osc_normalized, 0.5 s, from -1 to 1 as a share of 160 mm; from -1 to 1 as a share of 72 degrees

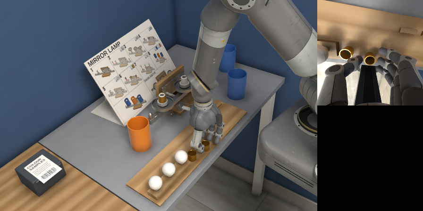R 387 125 42, 0 -4 -100, 24 -97 4, 41, tips 0 -33 176, 30 31 178, 0 31 178, -30 31 178. Base. Camera -240 796 948, 62 -48 -62, -66 -74 -9

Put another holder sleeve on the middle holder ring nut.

[0.000, 0.000, -0.021, 0.000, 0.000, 0.000, 0.49, 0.000, 0.018, 0.005, 0.000, -0.015, 0.000, 0.000, -0.012, 0.000, 0.000, -0.015, 0.000, 0.000, 0.000, 0.000]
